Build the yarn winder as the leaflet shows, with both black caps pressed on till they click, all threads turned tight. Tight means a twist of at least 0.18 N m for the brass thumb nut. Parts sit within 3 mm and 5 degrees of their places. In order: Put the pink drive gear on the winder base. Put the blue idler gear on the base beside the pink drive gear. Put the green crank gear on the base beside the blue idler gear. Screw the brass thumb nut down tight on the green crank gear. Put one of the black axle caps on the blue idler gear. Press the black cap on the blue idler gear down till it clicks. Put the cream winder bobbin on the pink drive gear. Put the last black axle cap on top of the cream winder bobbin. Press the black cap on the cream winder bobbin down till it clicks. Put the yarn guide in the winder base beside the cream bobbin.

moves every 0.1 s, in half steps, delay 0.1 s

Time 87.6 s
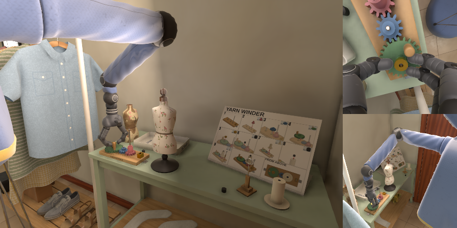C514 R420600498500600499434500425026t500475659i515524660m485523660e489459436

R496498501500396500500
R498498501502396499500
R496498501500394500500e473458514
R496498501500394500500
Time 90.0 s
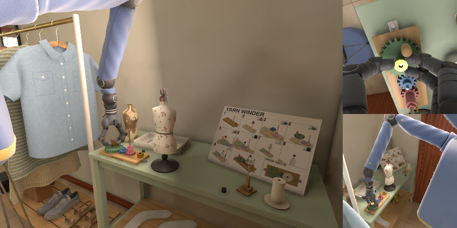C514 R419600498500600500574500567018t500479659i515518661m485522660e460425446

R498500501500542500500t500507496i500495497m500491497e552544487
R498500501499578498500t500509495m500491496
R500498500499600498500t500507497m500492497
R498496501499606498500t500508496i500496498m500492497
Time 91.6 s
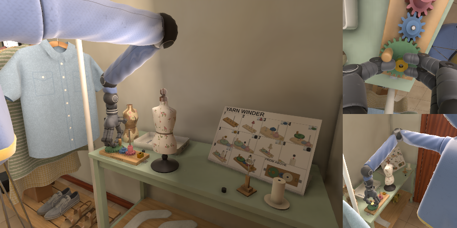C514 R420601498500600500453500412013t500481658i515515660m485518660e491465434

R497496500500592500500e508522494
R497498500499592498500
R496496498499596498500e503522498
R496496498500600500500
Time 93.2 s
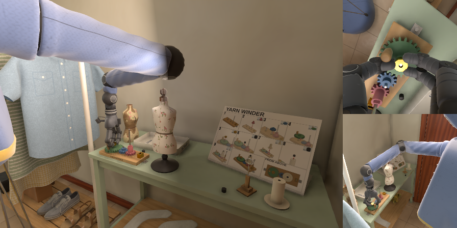C514 R419601497500600500514500599013t500480659i515515660m485518660e496491427

hold
hold
hold
R497498500500500500500
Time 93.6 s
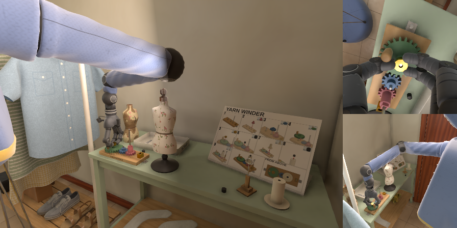C514 R419601497500600500524500597013t500480659i515515660m485518660e496493427

hold
hold
hold
R497498500500500500500
hold
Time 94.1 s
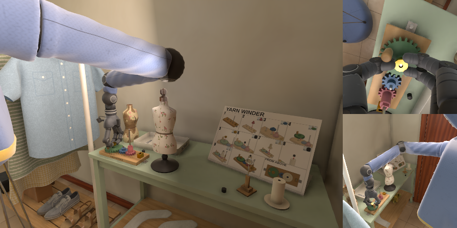C514 R419601497500600500524500597013t500481658i515515660m485518660e496493427

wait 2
Rm500487493
R498496501500498500500t500507497i500495498m500493497e498492504
R500496503t500499500i500499500m500499500e495476511
R500496503499498498500t500498500i500502500m500501500e497470510
R498496501499490498500t500498500i500503500m500503500e499474506
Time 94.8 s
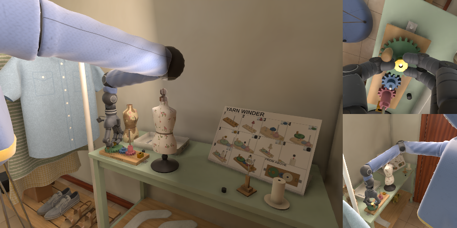C514 R419601497500600500523500597015t500479659i515515660m485518661e496489428

R498496501500458500500t500497499i500504499m500504499
R499498498500422500500t500496500i500508500m500506500e499470506
R499498498500404500500t500496500i500506500m500504500
R500496500500398500500t500498500m500502500
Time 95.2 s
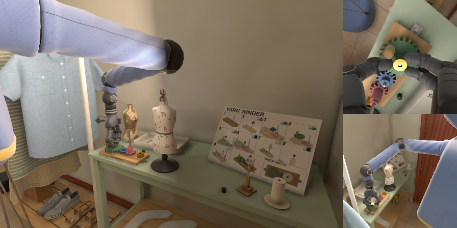C514 R419601497500600500494500600022t500475659i515519660m485522660e496485429

R499498498500398500500t500501500e496466508
R500498500500400500500
R500498500500400500500e493462510
R500498500500400500500
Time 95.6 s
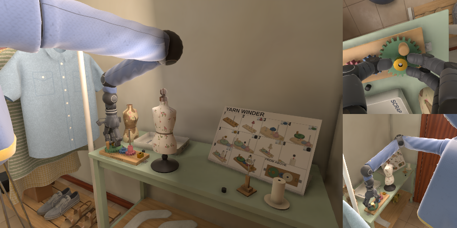C514 R420601497500600500422500563026t500475659i515523660m485524660e494475431

R500496500500400500500
R498498501500404500500
R498498501500410500500
R498498501500408500500
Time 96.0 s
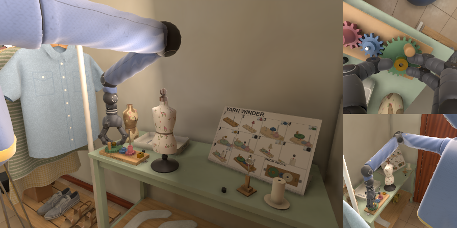C514 R420601498500600500400500497026t500475659i515523660m485524660e492468433

R497498502500404500500
R498498501500400500500
R498498501500398500500
R498498501500396500500
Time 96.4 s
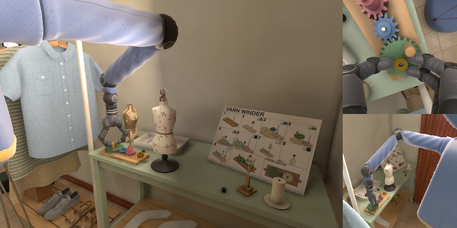C514 R420601498500600499420500440026t500475659i515523660m485524660e490462435

R497498502500396500500e476454515
R496498501501394502500
R496496501501394502500
R496496501500396500500
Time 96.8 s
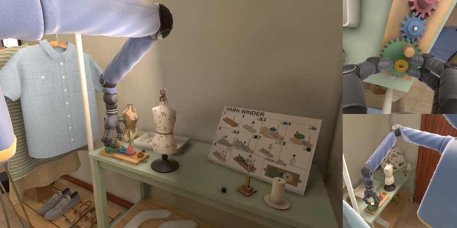C514 R420601498500600499485499401026t500475659i515523660m485524660e485453438

R496498501502396499500e467456516
R494498499501394502500
R494498499500394500500
R497498500500396500500e460456516
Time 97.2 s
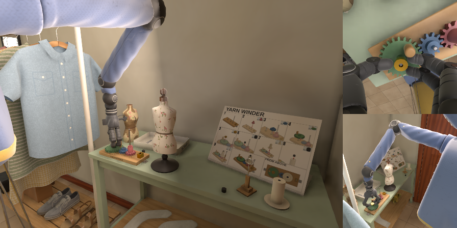C514 R420601498500600499565500424026t500475659i515523660m485524660e477441441

R497498500500396500500
R496498498501394502500
R496498498501392502500e452458515
R498496497500396500500
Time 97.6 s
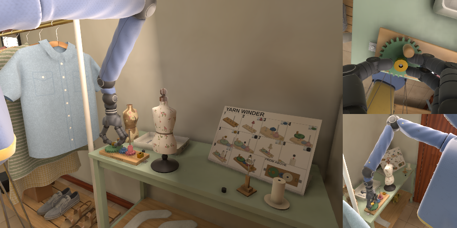C514 R419601498500600500600500491026t500475659i515524660m485524660e467431445

R496496498500430500500
R496498498500472500500
hold
R500498500500500500500
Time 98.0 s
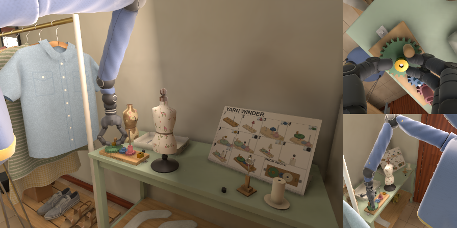C514 R419601498500600500595500532026t500475659i515524660m485524660e462427446

hold
Rt500504500i500496500m500496500
Rt500505500i500495500m500495500e513514498
R497498500500502500500t500505500i500495500m500495500e521518495
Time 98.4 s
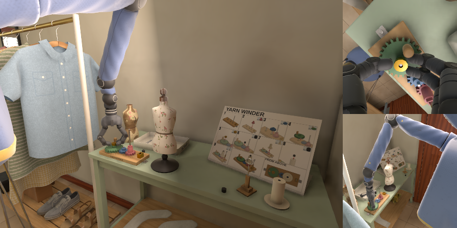C514 R419601498500600500595500532023t500477659i515522660m485522660e463428446

Rt500499500i500495500m500498500e525524494
R499498498500502500500i500495499m500500499
R497498500500502500500t500501498i500499499m500497498
R497498500500508500500t500508495i500495497m500493496e497502502
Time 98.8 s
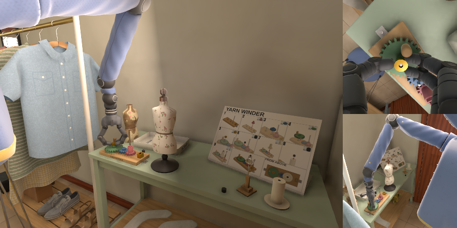C514 R419601498500600500595500531020t500477659i515517660m485520660e466430445

R496498501500542500500t500512494i500493496m500490496e513518498
R498498501499580498500
R501498502500604500500t500510495i500493497m500490496
R501498502500610500500t500511494i500492496m500488495e544548486
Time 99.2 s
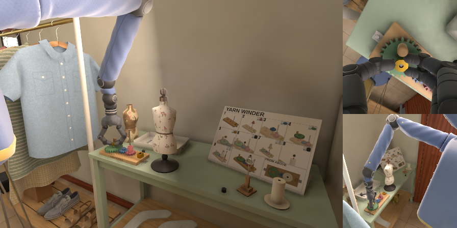C514 R419601498500600499600500492015t500480658i515516659m485519660e472436443

R500496500500608500500t500513493i500491496m500487494
R498496501499608498500
R500496500499608498500t500515493i500490496m500486494
R500496500500604500500
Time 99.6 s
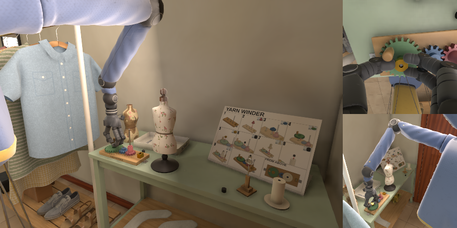C514 R420601499500600499571500430014t500480658i515515659m485518660e479443441

R500496500502604499500e530546486
R499498498499604498500
R499498498499604498500
R499498498500602500500
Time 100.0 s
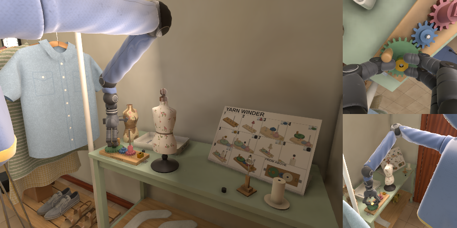C514 R420601499500600499493499400014t500481658i515516660m485519660e487456437

R498498497500602500500e522546487
R498496497500604500500
R496498498499604498500
R494498499499604498500
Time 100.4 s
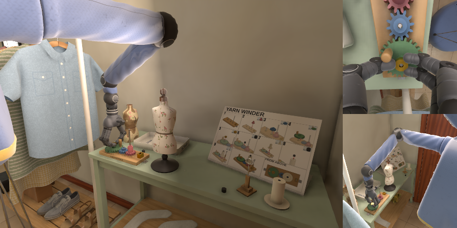C514 R420601498500600500427500432014t500481659i515516660m485518660e492466434

R494496499500604500500e511540492
R494496499500604500500
R494496499499602498500
R494496502499604498500
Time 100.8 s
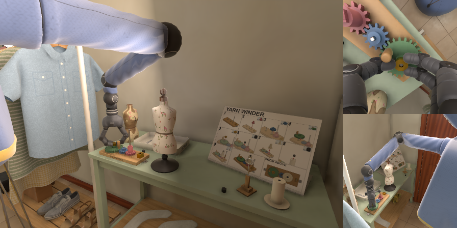C514 R420601497500600500400500500014t500481659i515515660m485518660e494475431

R494496502500604500500e506540491
R494496502500600500500
R494496502500600500500
R494496502499600498500e503534493
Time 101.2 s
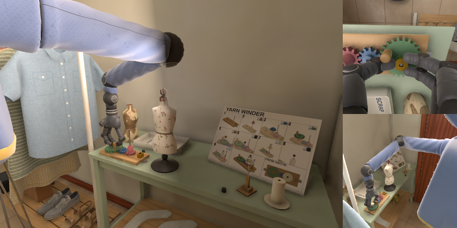C514 R420601497500600499426500568014t500481659i515516660m485518660e496483429

R497498500500480500500
hold
R498498501
Ri500489493
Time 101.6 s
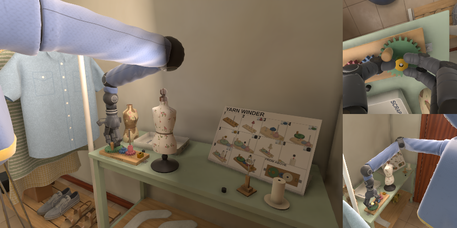C514 R420601497499600499430500571013t500481659i515516660m485517660e496483429

hold
Rt500510495i500492496m500491496
R497498500500498500500t500503499i500497500m500497499e496484505
Rt500499500i500501501m500501500e496478505
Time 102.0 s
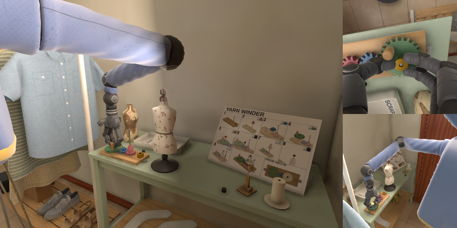C514 R420601497499600499426500568014t500481659i515516660m485517660e496481429

Rt500498500i500502500m500502500e494472509
R497500500500498500500t500497499i500503499m500503499
R497498500500496500500t500496500i500505500m500505500
R500496500500488500500t500496500i500506500m500505500
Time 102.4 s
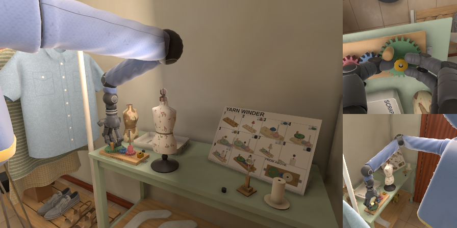C514 R420601497499600500425500566021t500477659i515519660m485521660e495477430

R500498500500454500500t500498500i500504500m500503500e493480507
R498500501500418500500
R498498501502402499500
R499500498502400499500t500501500
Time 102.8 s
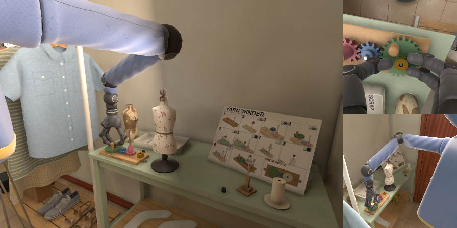C514 R420601497499600499405500532026t500475659i515523660m485524660e494473431

R498496501500404500500
R498498501500408500500
R498496501500430500500
R498498501500464500500
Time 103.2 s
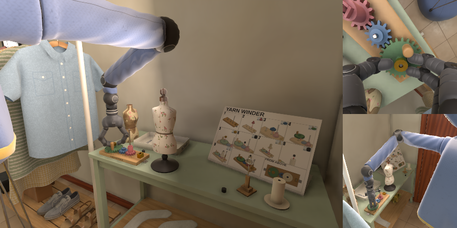C514 R420601497500600499408500460025t500476659i515524660m485524660e491465434

Ri500499500
hold
hold
hold
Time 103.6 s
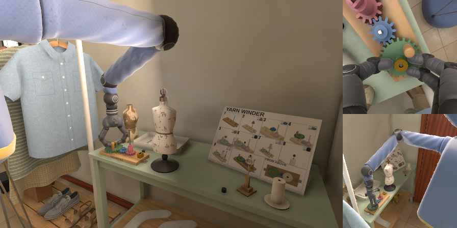C514 R420601498500600499410499456025t500476659i515523660m485524660e491464434

hold
hold
hold
Rt500505500i500495500m500495500
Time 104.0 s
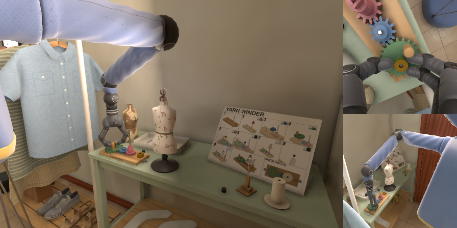C514 R420601498500600499410499457025t500476659i515523660m485524660e491464434

R497498500500502500500
Ri500495500m500495500
R498498501500502500500t500498500i500494500m500500499
R498498501500502500500t500499499i500499499m500498499
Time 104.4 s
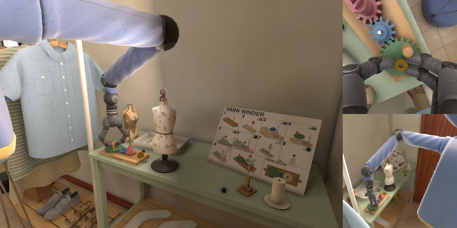C514 R420601498500600499410499457019t500479659i515519661m485521661e491465434

Rt500505497i500496497m500494497
R498498501502502499500t500512494i500492495m500489495
R498498501500504500500t500515492i500487493m500486493
R498496501500514500500t500512493i500489494m500488494
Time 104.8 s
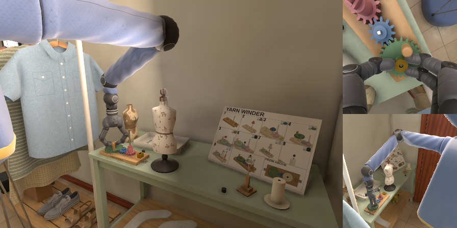C514 R420601498500600500409500459016t500480658i515518660m485520660e492465434

R497496500500524500500t500510495i500491496m500489495
R496496501500528500500t500511495i500490496m500488495
R497496502500530500500t500512494i500490495m500486494
R497496500499530498500t500509495i500492496m500490495
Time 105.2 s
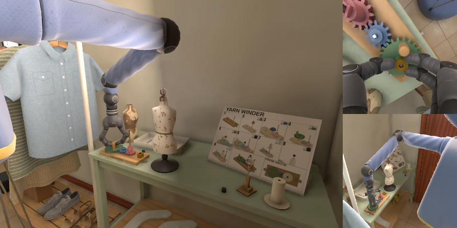C514 R420601498499600499403499475014t500481658i515516659m485519660e492467433

R497496500499530498500t500510495
R496496501500530500500t500511494i500491496m500488495
R496496501500532500500t500513493i500490495m500487494
R496496501500532500500
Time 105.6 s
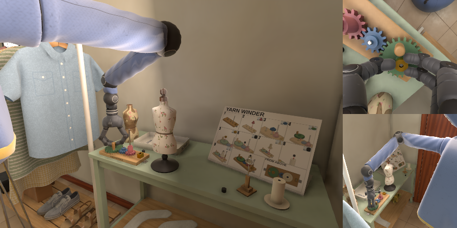C514 R420601497499600499400499499013t500481658i515516659m485519660e494471432

R497496502500530500500
R497496502500530500500
R497496502499530498500
R497496502499524498500
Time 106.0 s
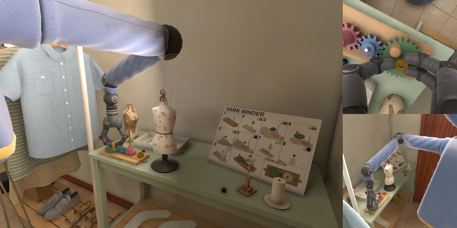C514 R420601497499600500402499518013t500481658i515515659m485518660e494473431

R497496502500516500500
R497496502500512500500
R497496502500510500500
R497496502500512500500e500500500
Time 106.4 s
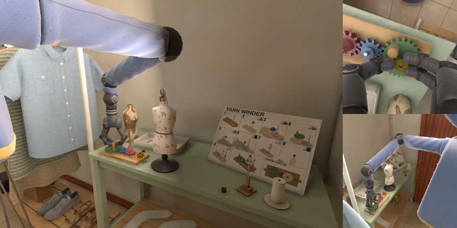C514 R420601497500600500404500529013t500481658i515515659m485518660e495475431

R497496502500512500500
R497496502500512500500
R497496502500512500500
R497496502500512500500
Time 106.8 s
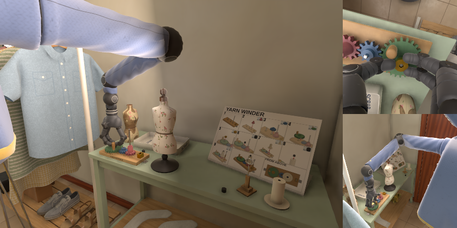C514 R420601497500600500407500536013t500481658i515515659m485518660e495475431

R497496502500512500500
R497496502500512500500
R498496504499512498500
R498496504499510498500
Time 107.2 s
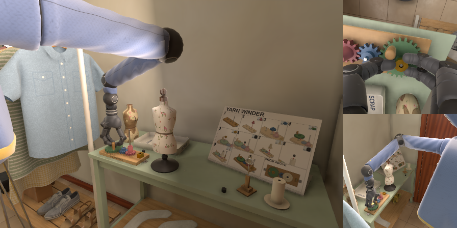C514 R420601497500600500410500543013t500481658i515514659m485519660e495476431

R497498500500500500500
hold
hold
hold
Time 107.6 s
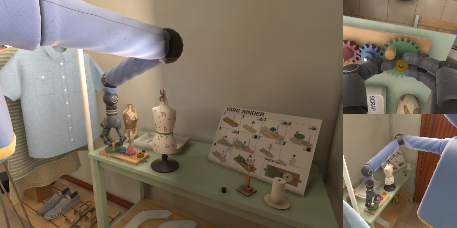C514 R420601497500600500409500542013t500481658i515514659m485519660e495476430

hold
Rt500511494i500493497m500489495
Rt500505498i500497499m500495498
Rt500499500i500501500m500500501
R497494500t500498500i500502500m500502500
R498476501500500500500t500497500i500503500m500503500
R500454503500496500500t500496500i500504499m500504499e500448503
R505442511500478500500t500494499i500509499m500506499
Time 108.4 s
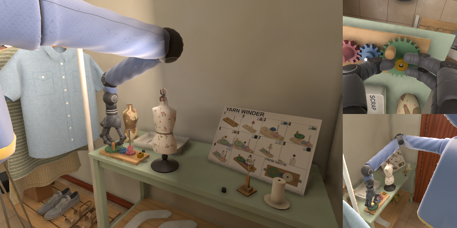C514 R420598497499600500409499542019t500478658i515518660m485521660e495472430

R512444521499458498500t500495500i500508500m500504500e490416510
R519456526499442498500t500497500m500502500e489430508
R524464530500434500500i500502501e487444507
R525474529498434501500e491456501
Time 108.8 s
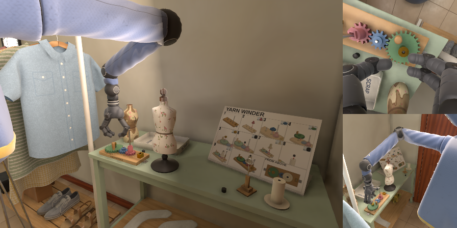C514 R423588501500600500401500517030t500473658i515525660m485526660e493459432

R529474526500434500500
R527474525500432500500
R531474522500432500500e497474500
R528480519500432500500e500480497
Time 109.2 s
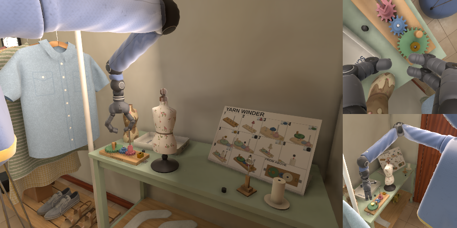C514 R429583507500600499405499468031t500473658i515526660m485526660e492449432

R530484518502432499500
R530486515502434499500
R531488510500434500500
R531492505500432500500
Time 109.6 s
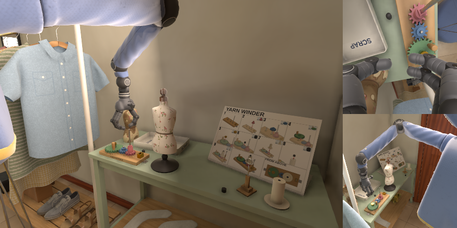C514 R437580511500600499436499423031t500473658i515526660m485526660e491442431

R534498503500432500500
R532502500500434500500e495470496
R531506495502434499500
R529510489502432499500
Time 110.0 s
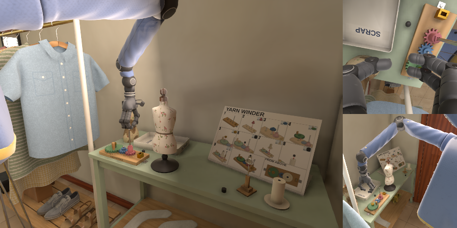C514 R444580511500600499475499403031t500473658i515526660m485526660e490437430

R530514486500432500500
R528516485500434500500
R526520481500432500500e507498493
R526522479502432499500e524520485
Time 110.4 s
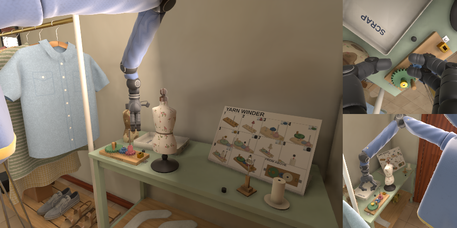C514 R451584508500600499530499405030t500473658i515526660m485526660e490432429

R525522477503434500500e532526480
R523526474501434502500e534530478
R521526475500436500500e530532481
R516526478500444500500e517524490
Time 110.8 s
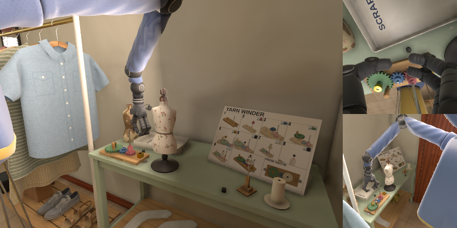C514 R456588504500600500567500426030t500473658i515526660m485526660e495436425

R514528482502456499500
R506532488502472499500
R501532494500486500500e508540504
R499520498e508534501
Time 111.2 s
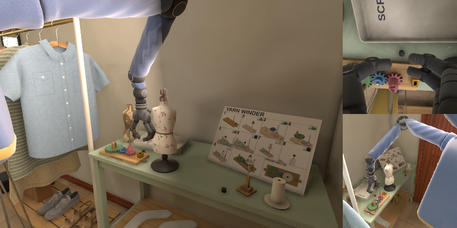C514 R460596500500600500588500453030t500473658i515526660m485526660e498441424

R500506500e506518498
Re501510502
hold
hold
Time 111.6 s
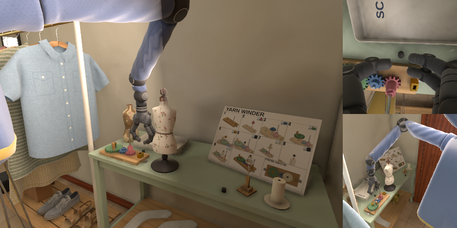C514 R460598500500600500588500453030t500473658i515526660m485526660e499443424

hold
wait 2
R497496502
hold
hold
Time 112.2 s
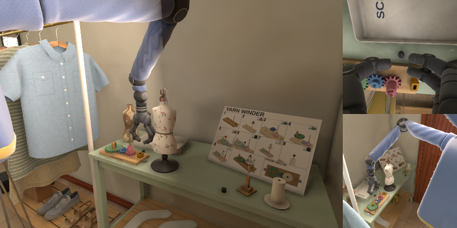C514 R460598500500600500588500453030t500473658i515526660m485526660e499443424

hold
R496512498500498497500t500502500i500499500m500499500
R498528497500496497500t500507498i500495498m500495498
R496542498500496500500t500502500i500499500m500499500
